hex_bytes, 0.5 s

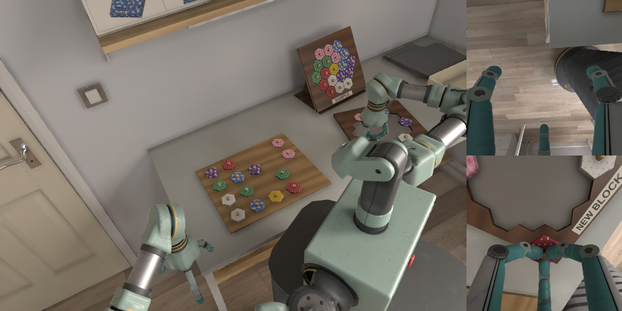R 410 922 961, -1 100 -1, 18 -1 -98, 8, tips 0 -12 132, 10 6 132, -10 6 132. L -228 822 410, 0 100 0, 62 0 79, 142, tips 0 82 147, 71 -41 147, -71 -41 147. Base. Camera 1781, -10 70 71, 99 14 0

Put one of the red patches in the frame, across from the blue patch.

9F47D58CD807805816FFF800800800800800800800800800800800800800800800000800800800800800800800800800800800800
